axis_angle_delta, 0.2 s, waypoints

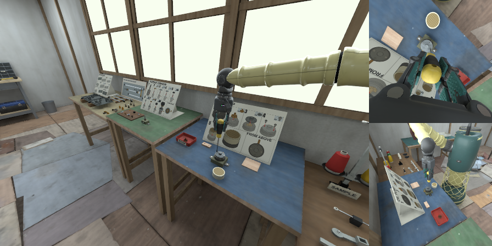R 766 -149 220, 0 1 -100, 25 97 1, 31. Base. Camera 141 3 553, 89 4 -46, 5 -100 0

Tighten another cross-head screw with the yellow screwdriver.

position: 0.1 -0.1 -0.3; rotation: 0.00 0.02 -1.00 27.5; gripper: 2.2
base: 0.0 0.0 0.0
